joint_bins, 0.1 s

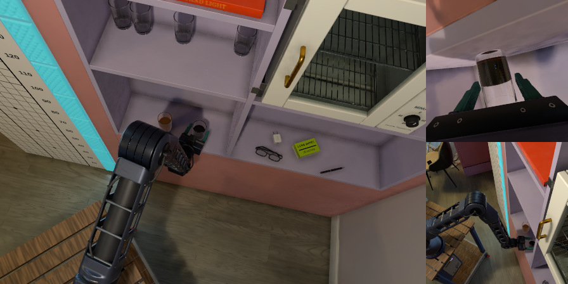R joints -36 54 -5 115 -1 -63 5, 832 349 781, 81 52 -29, -54 84 0, 75. Camera 430 -131 2126, 29 27 -92, 82 -56 10

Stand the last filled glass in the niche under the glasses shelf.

128 124 128 137 128 123 128 181
